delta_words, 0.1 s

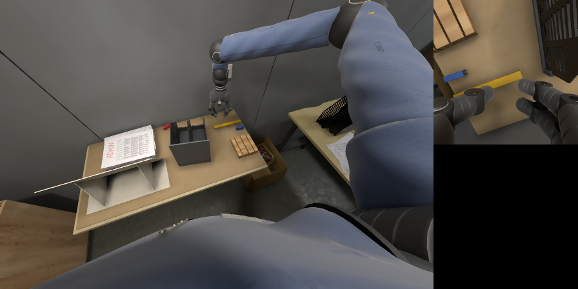R 20 646 663, 2 100 0, -99 2 12, 32, tips 0 -28 177, 15 27 178, -15 27 178. Base. Head -5 56. Camera 1729, 0 83 55, 100 0 0

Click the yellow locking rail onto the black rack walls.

R right 4 down 19 away 6 cw 15 open 1t500500500i500500500m500501500
